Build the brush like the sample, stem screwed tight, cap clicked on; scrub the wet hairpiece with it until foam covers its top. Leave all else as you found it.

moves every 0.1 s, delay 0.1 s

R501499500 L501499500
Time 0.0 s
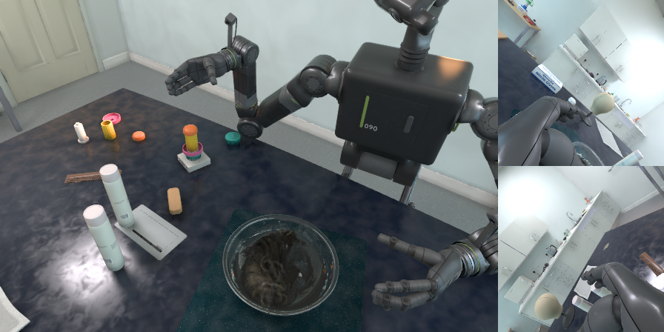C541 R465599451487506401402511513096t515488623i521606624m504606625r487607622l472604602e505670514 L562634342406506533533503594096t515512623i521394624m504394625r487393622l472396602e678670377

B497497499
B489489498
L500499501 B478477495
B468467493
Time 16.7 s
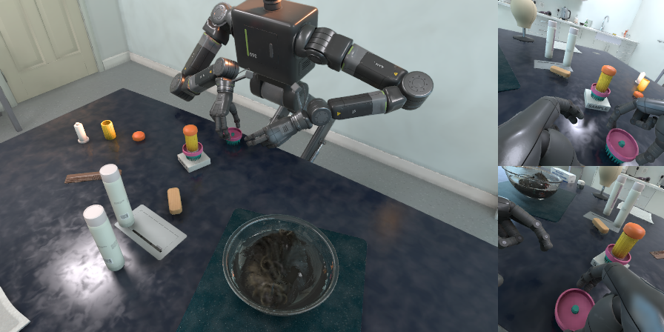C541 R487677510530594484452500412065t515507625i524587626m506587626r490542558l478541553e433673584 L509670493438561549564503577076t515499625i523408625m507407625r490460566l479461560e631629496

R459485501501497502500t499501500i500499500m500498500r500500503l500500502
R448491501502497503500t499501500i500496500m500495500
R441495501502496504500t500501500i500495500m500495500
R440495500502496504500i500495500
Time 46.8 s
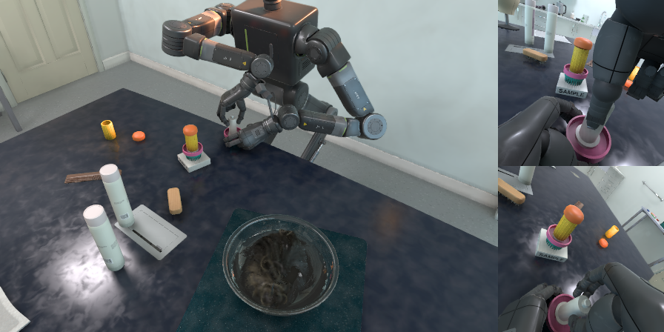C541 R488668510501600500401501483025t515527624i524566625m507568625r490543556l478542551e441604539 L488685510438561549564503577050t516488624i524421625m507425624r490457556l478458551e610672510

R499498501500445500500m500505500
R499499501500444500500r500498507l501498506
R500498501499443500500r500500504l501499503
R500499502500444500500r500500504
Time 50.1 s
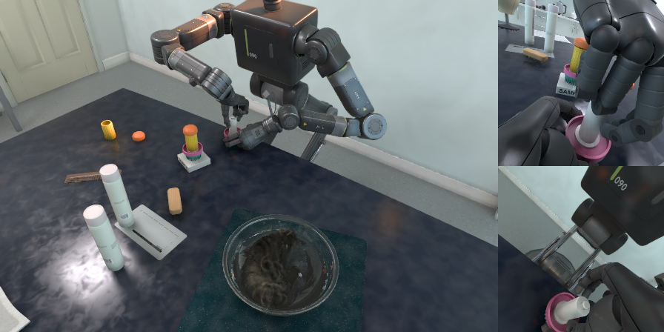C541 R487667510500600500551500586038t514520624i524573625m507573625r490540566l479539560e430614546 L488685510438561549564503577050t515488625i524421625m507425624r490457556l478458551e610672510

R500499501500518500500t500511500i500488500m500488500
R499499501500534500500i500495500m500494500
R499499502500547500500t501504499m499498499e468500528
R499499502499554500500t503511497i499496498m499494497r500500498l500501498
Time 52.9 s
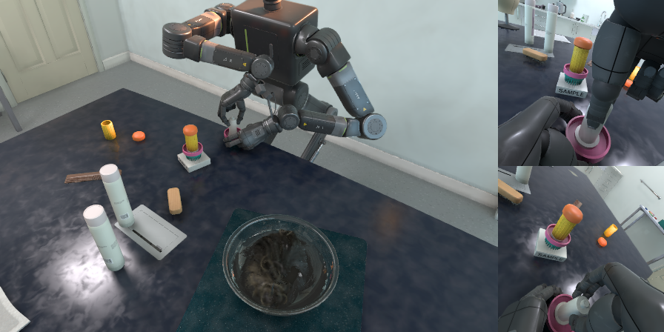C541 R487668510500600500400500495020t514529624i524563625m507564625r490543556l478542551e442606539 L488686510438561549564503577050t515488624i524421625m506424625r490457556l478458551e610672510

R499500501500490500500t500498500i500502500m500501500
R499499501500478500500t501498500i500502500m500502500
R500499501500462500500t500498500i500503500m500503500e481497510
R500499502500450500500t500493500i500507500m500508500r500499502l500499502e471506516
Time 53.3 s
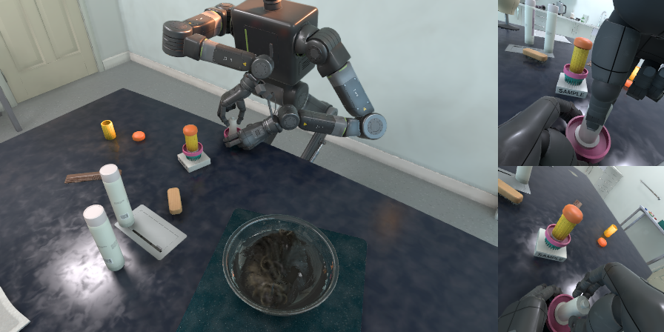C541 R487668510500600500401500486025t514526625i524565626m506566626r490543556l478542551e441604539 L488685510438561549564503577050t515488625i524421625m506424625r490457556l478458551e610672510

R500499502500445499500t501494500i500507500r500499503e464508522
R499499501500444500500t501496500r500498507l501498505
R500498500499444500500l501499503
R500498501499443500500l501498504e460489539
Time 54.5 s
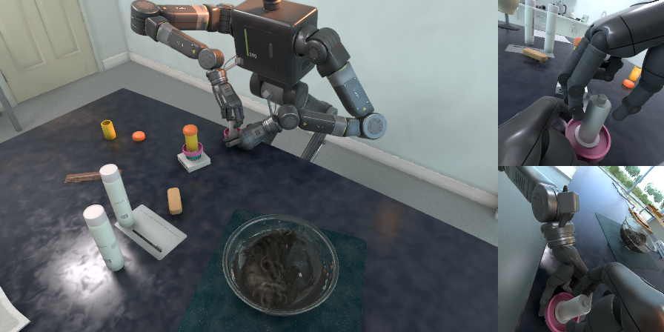C541 R488667511499600501561501421039t515520625i523573626m507574626r490540566l478539559e409597570 L488685510438561549564503577050t515488625i524421625m506424625r490457556l478458551e610672510

R499498500499465500500
R500498501500464500500
R500499501500460500500
R500499501500454500500
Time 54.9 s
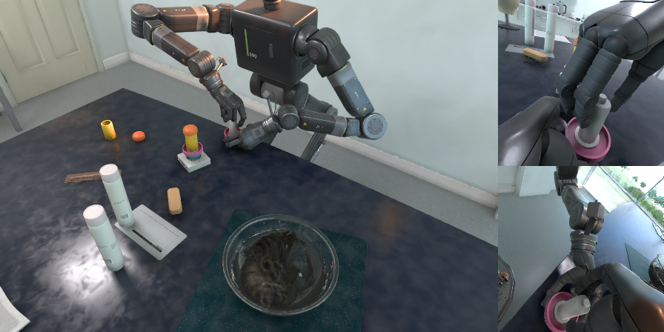C541 R487667510499600500590501457039t515520625i523573626m507574626r490540566l478539559e409602569 L488685510438561549564503577050t515488625i524421625m506424625r490457556l478458551e610672510

R501499502500448500500
R501499501500444500500e526518466
R501499501500443500500
R500499501500444500500e535503464
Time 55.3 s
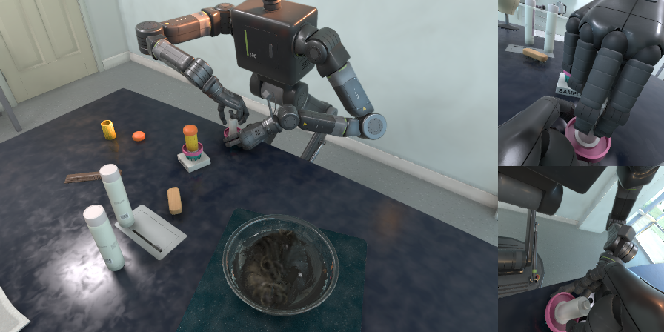C541 R487667510499600500597501523039t515520625i523573626m507574626r490540566l478539559e415613560 L487685510438561549564503577050t515488625i524421625m506424625r490457556l478458551e610672510

R500499501500449500500
R499499501500457500500
R499499501500472501500
R499499501499486501500
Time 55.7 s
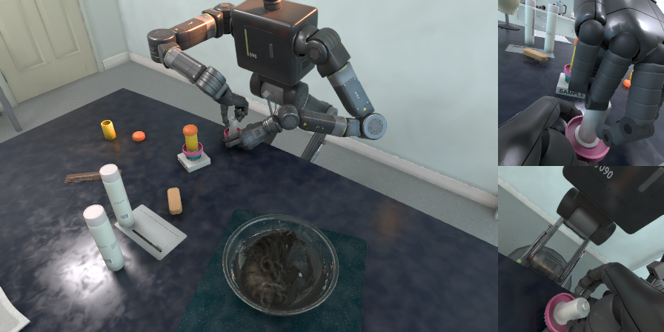C541 R488667510501600500561499580039t515520625i523573626m506574626r490540566l478539559e428614547 L488685510438561549564503577050t515488625i524421625m506424625r490457556l478458551e610672510

hold
hold
hold
R500499501500501500500t500504500i500496500m500496500
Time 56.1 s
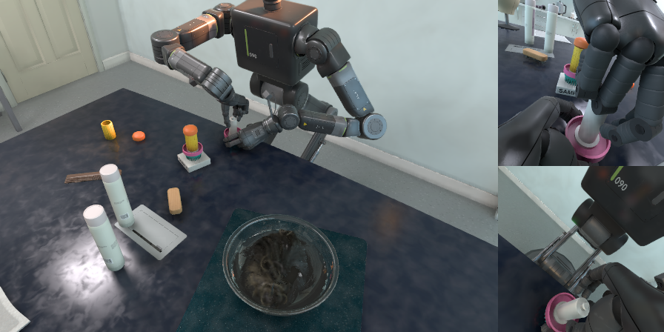C541 R487667510500600499550500586039t515520625i523573626m506574626r490540566l478539559e430614546 L488685510438561549564503577050t515488625i524421625m506424625r490457556l478458551e610672510

R500499501500503500500t500509500i500491500m500491500e499497501
R500499501500510500500t500513500i500487500m500487500e494497504 Lt500489499i499508499m501505499
R500499501500518500500t500507500i500494500m500494500
R499500502500532500500t501505498i500498499m500498498
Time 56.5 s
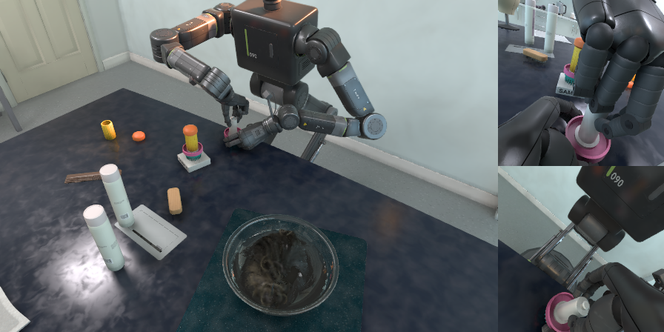C541 R488667510500600500557500582023t514527625i524564626m507565627r490540566l478539559e429613546 L488685510438561549564503577050t515488624i523421625m507424625r490457556l478458551e610672510

R499499501500544500500t502512496i499497498m499495496r500500497l501501498e470500527
R499500502500551500500t503518494i499493497m499491495
R500499501499553500500t503516495r500500497l501501497e468492535
R500499501499554500500t503517495i499491497m500490496r500500497
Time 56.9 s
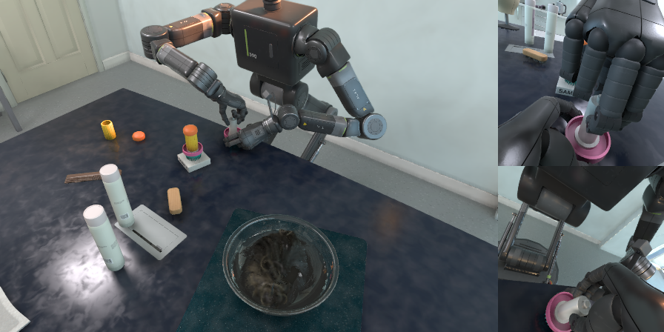C541 R487667510499600500593501537021t514529624i524564625m506566625r490540563l479540557e419614555 L487685510438561549564503577050t515488624i523421625m507424625r490457556l478458551e610672510

R500499501499553500500l500500498e476480532
R500499501500549499500r500500497l500500498
R500499501499544499500l500500498e491462519
R500498501499541499500t503514496i499493498m499491497r500501497l500501498
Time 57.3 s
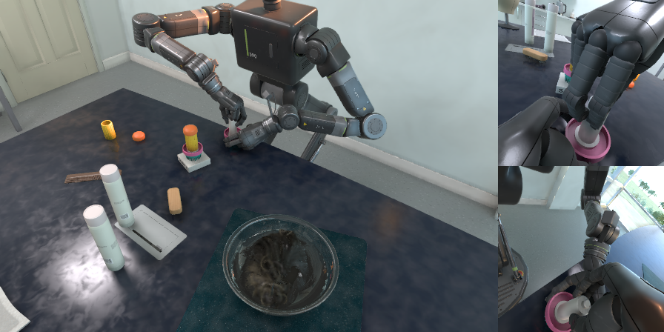C541 R487667510499600501595501470020t514529624i524564625m507566625r490540560l479540554e410607567 L488685510438561549564503577050t515488624i523421625m507424625r490457556l478458551e610672510

R500498501499537499500t502511497i499494499m499492498r500501497l500501498
R501500501500534499500l500501498e503481502
R500500501501534500500r500501498l500501498e498510500
R500500501501540500500e494542498
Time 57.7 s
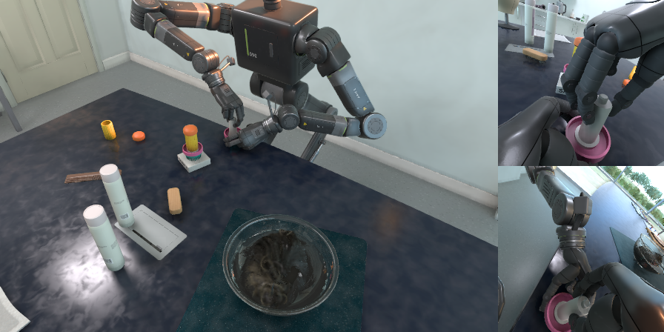C541 R488667510499600500570501428021t515529624i524564625m506565625r490541557l478541552e410593570 L488685510438561549564503577050t515488624i523421625m507424625r490457556l478458551e610672510

R499500500500546500500e498547491
R499499499499551500500t502513497r500502499
R499499499499552501500t503515496i498493498m500492497
R500499499499545501500t503517495i498492497m500491496
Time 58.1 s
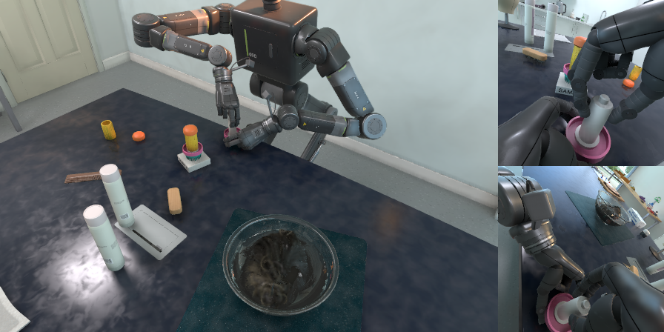C541 R487667511500600501515501401021t515529624i524563625m506565625r490543556l478542551e410607567 L487685510438562549564503577050t515488624i523421625m507424625r490457556l478458551e610672510

R500499500499535500500 Lt502489499i500507499m499505498
R500500501500521500500t502518495
R499499501
R499499501500502501500
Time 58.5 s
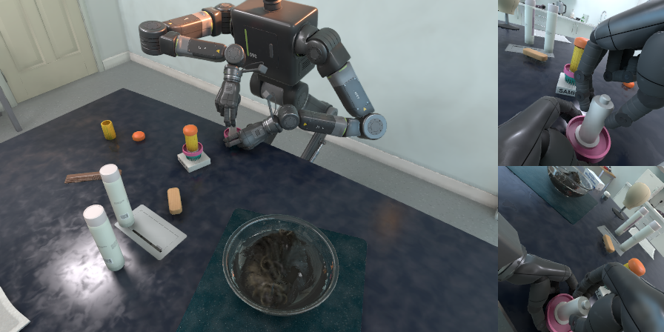C541 R488667510500600500474501403020t514529624i523563625m506565625r490543555l478542551e417611557 L488685510438561549564503577050t515488624i523421625m507424625r490457556l478458551e610672510

hold
hold
R499500500500503500500t506526491i498489497m499487495 Lt502482498i500511499m499509498r500500501l501501501
R499500501500505500500t506528489i498488496m499486494e504498496 Lt503471495i499517498m499514497
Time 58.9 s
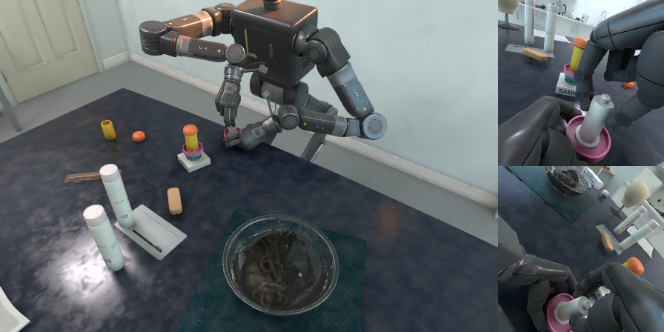C541 R487667510500600500473500404020t513529624i523563625m506565625r490543555l478542551e418610556 L488685510438561549564503577050t515487624i523421625m507424624r490457556l478458551e610672510

R500500501500507500500t506529489i498487496m499485494 Lt503471494m499514496
R500500501500507500500 Li499517497
R500500501500508500500 Lr500500499l500499499
R499500501500508500500m500484493
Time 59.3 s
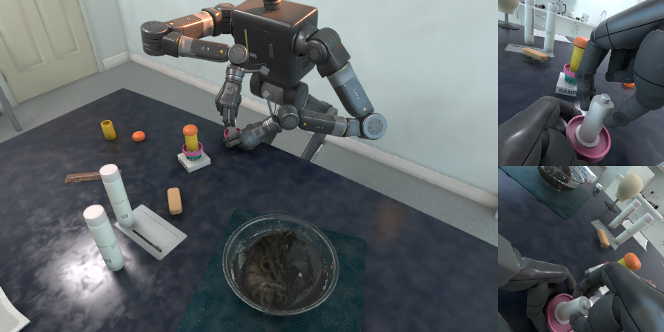C541 R488667510500600501465501406019t513529624i523562625m506565625r490543555l478542551e420610555 L488685510439561549564503577048t515486624i523421625m506425625r490457557l479459552e610672510

R499500501500508500500t507529489
R499500501500507500500
R499500501500507500500
R499500501500507500500
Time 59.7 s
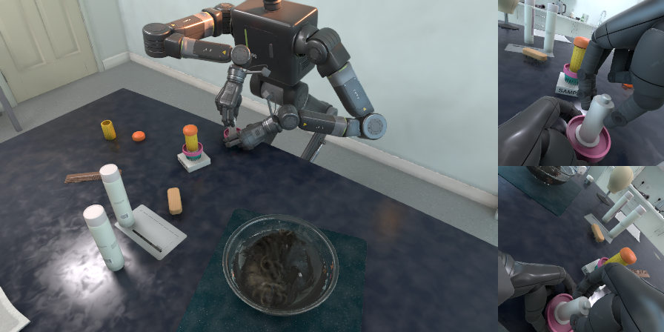C541 R487667510500600501456501410019t513529624i524562625m507565625r490543555l478542551e422611553 L488686510439561550564503577048t515486624i523421625m506425625r490457556l478458551e610672510

R500500501500505500500
hold
Rt510529489
hold
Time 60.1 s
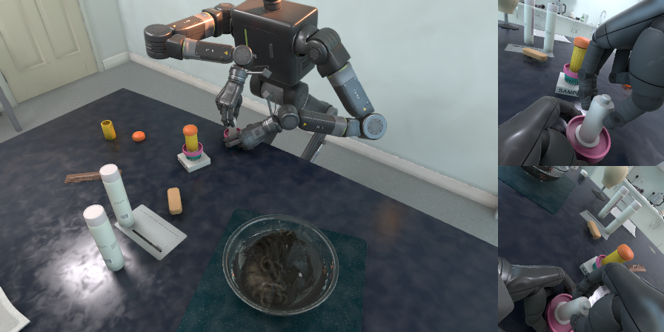C541 R488667510500600501451501413019t512529624i524562625m507565625r490543555l478542551e423612551 L488685510439561550564503576048t515487624i523422625m506425625r490457556l478458551e610672510

hold
R499500501500504500500
R499500501499507500500
R499500501500508500500
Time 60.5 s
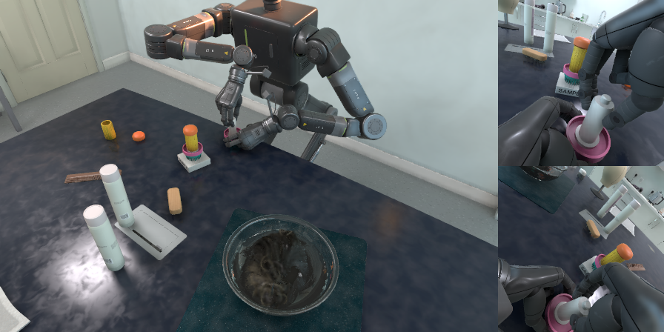C541 R487667510500600501449501414019t513529624i524562625m507565625r490543555l478542551e423612551 L488685510439561550564503576048t514486624i523421625m506425625r490457556l478458551e610672510

R500500501500508500500e507499494
R500500501500509500500
R500500501500509500500t511530488m498484493e508493493
R499500501500509500500e508491494
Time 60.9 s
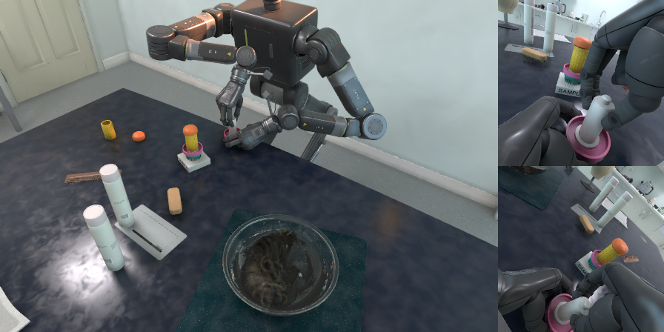C541 R488668510500600500440501420019t512529624i524561625m507565625r490543555l478542551e426612549 L488685510439561550565503576048t514487624i523422625m506425625r490457556l478458551e610672510

R499500500500508500500e509490494
hold
R499500501500503500500
R499500501
